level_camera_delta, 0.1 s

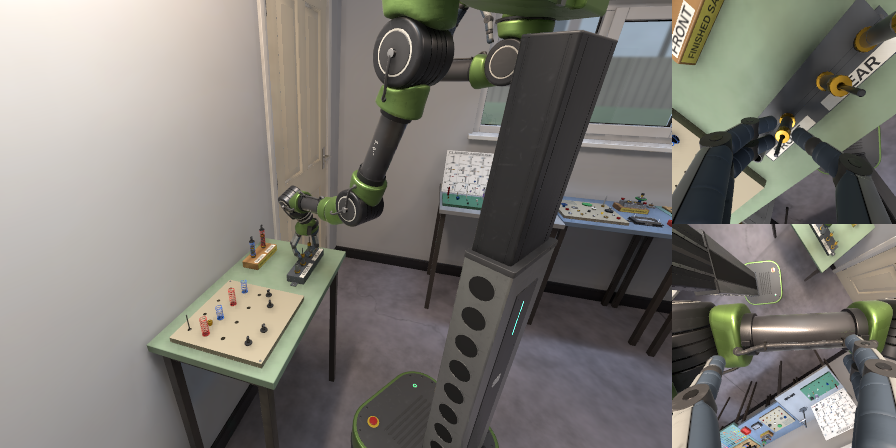R 400 -105 1110, 0 100 0, -63 0 78, 126, tips 0 -75 146, 12 74 147, -12 74 147. L -117 634 1051, -15 99 -5, 94 16 31, 16, tips 0 17 145, 12 -16 146, -12 -16 146. Base. Camera 1537, 1 43 90, 100 -2 0

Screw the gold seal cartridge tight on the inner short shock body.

R500500500 L500500501501439500497t500498500i500503500m500503500 B500500500
